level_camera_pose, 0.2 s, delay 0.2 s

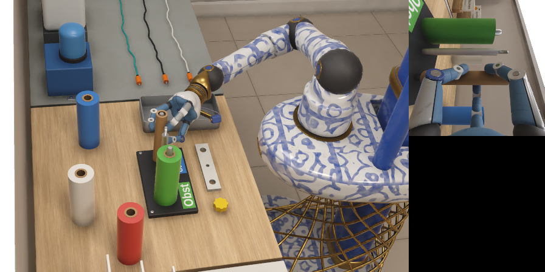R 12 1078 1104, -47 0 -88, -44 -87 23, 36, tips 0 -26 146, 22 12 145, -24 13 146. Base. Camera 1212, 7 70 71, 99 -11 0
R503770526453500412456413523036t500500500i500500500m500500500 B500500500

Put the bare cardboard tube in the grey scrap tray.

R503745526453500412457413524021t500502500i498500499m505498499
